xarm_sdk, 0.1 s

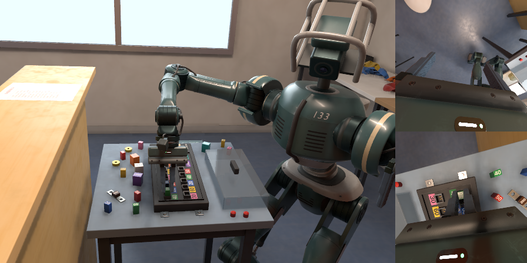R 507 -159 60, 21 32 -92, 84 -54 1, 13. L 390 408 261, 0 0 -100, 0 -100 0, 110. Base. Camera 1020 497 620, -62 -66 -41, -75 66 6
right.set_servo_cartesian([507.1, -159.2, 60.1, 179.6, -22.5, 57.5])
right.set_gripper_position(98)
left.set_servo_cartesian([389.7, 408.1, 261.5, 180.0, -0.1, 0.0])
left.set_gripper_position(850)
base.move(0.0, 0.0, 0.0)

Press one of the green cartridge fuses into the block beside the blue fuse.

right.set_servo_cartesian([506.9, -158.9, 59.7, 180.3, -21.8, 57.3])
right.set_gripper_position(175)
left.set_servo_cartesian([391.6, 407.9, 261.3, 180.0, 0.0, 0.0])
